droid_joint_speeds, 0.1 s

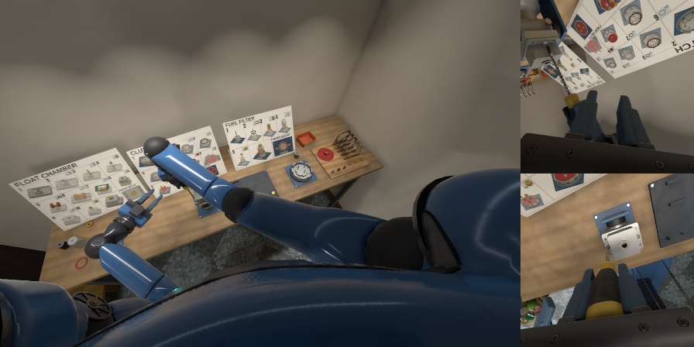R joints -45 50 53 1 -103 -135, 515 228 277, 0 1 -100, 1 -100 -1, 30. L joints 46 -5 109 71 -82 -108, 485 338 276, 82 -49 -28, 56 62 55, 28. Torso joints 842. Base. Camera 99 -14 914, 53 -11 -84, -21 -98 0

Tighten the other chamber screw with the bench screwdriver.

[0.00, -0.01, -0.01, 0.00, 0.03, 0.00, 1.00, 0.00, 0.00, 0.00, 0.00, 0.00, 0.00, 0.70, 0.000, 0.000, 0.000, 0.00]
